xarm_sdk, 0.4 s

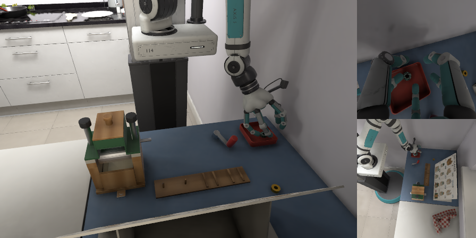R 450 332 59, 41 44 -80, 41 -87 -27, 70, tips 0 -39 146, 37 -12 146, 25 34 147, -30 37 147, -40 -12 147. Base. Camera 967 -90 534, -79 15 -60, 19 98 -1
arm.set_servo_cartesian([449.6, 331.7, 59.0, -161.3, -32.8, 14.8])
arm.set_gripper_position(375)
arm.move_thumb(0.0, -38.9, 146.4)
arm.move_index(36.8, -12.2, 146.5)
arm.move_middle(24.8, 34.3, 147.1)
arm.move_ring(-29.8, 36.7, 146.9)
arm.move_little(-40.0, -11.9, 147.0)
base.move(0.0, 0.0, 0.0)

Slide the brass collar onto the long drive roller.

arm.set_servo_cartesian([535.0, 289.5, 82.7, -161.2, -32.9, 13.4])
arm.set_gripper_position(333)
arm.move_thumb(0.0, -39.0, 146.8)
arm.move_index(36.4, -12.4, 146.6)
arm.move_middle(23.3, 31.6, 146.5)
arm.move_ring(-23.4, 32.2, 146.7)
arm.move_little(-37.7, -11.8, 147.0)
base.move(0.0, -0.2, 0.0)
